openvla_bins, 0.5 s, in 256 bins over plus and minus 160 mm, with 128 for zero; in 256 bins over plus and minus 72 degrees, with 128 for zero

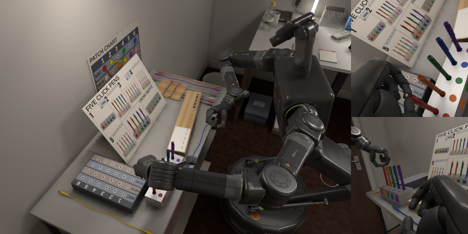R 175 50 1151, -16 94 -32, -88 -28 -39, 4, tips 17 33 106, 18 61 108, 6 43 74, -10 40 66, -21 39 60. L -79 206 888, -5 67 74, 47 67 -57, 0, tips 17 -36 104, 20 -54 106, 7 -44 68, -10 -42 60, -21 -40 55. Base. Camera 1695, 0 -71 -70

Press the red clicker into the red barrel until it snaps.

127 128 128 128 128 128 11 128 128 128 128 128 128 128 128 128 128 128 128 128 128 128 127 119 119 127 129 127 2 128 127 127 128 128 128 128 127 126 128 127 126 128 128 127 128 128 128
